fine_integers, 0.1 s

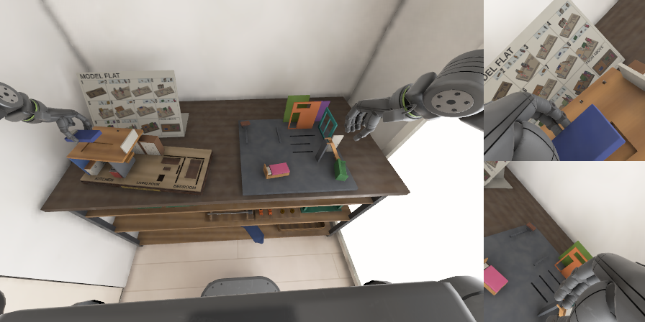R 444 -305 330, 0 0 -100, 98 18 0, 17, tips 13 25 105, 18 54 105, 4 54 105, -11 54 102, -23 56 92. L 600 513 221, -8 -3 -100, -98 16 8, 45, tips 13 -10 105, 20 -68 105, 5 -68 106, -8 -36 47, -18 -35 43. Base. Camera 128 -4 640, 61 -4 -79, -6 -100 0
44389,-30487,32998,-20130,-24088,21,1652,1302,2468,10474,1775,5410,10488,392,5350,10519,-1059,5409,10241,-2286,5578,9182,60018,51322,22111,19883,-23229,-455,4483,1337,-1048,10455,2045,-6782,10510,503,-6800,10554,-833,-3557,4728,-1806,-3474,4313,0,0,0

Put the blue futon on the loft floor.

44404,-30491,32990,-20127,-24085,16,1677,1300,2473,10474,1777,5413,10486,394,5353,10517,-1058,5412,10238,-2279,5583,9180,60091,50962,20617,19916,-23275,-276,3018,1481,-2957,10152,1983,-5790,10366,538,-5844,10354,-850,-3502,4687,-1774,-3479,4321,-3,-2,3
